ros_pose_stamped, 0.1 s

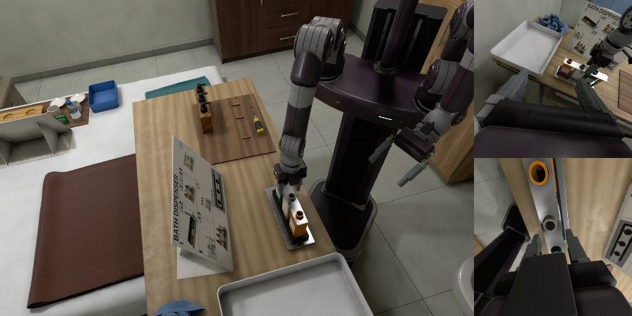R 458 -118 155, 0 1 -100, 74 -68 -1, 50. L 371 139 324, 75 -37 -55, -44 -90 0, 94. Base. Camera 1046 122 1062, -52 -39 -76, -54 84 -7
right_pose: {position: {x: 0.4582, y: -0.1176, z: 0.1551}, orientation: {x: -0.916, y: -0.402, z: -0.004, w: 0.006}}
right_gripper: {position: 0.0504}
left_pose: {position: {x: 0.3707, y: 0.1388, z: 0.3239}, orientation: {x: 0.857, y: -0.197, z: 0.463, w: 0.108}}
left_gripper: {position: 0.0940}
base: {forward: 0.0000, left: 0.0000, turn_left: 0.000}

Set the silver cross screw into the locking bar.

right_pose: {position: {x: 0.4492, y: -0.1276, z: 0.1832}, orientation: {x: -0.923, y: -0.385, z: -0.001, w: 0.003}}
left_pose: {position: {x: 0.3706, y: 0.1388, z: 0.3239}, orientation: {x: 0.857, y: -0.197, z: 0.464, w: 0.107}}
